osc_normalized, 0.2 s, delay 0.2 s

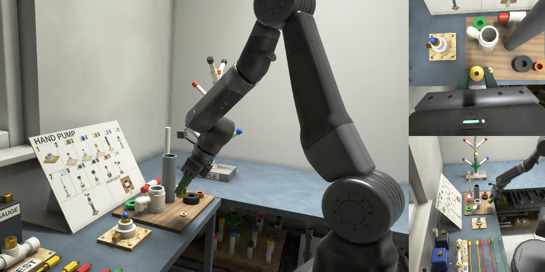R 573 25 123, 40 24 -89, 51 -86 0, 32. Base. Camera -146 614 476, 72 -67 -20, -67 -74 6

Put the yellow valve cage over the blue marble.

[0.022, 0.277, 0.021, -0.001, 0.000, -0.030, 1.00, 0.000, 0.000, 0.000]
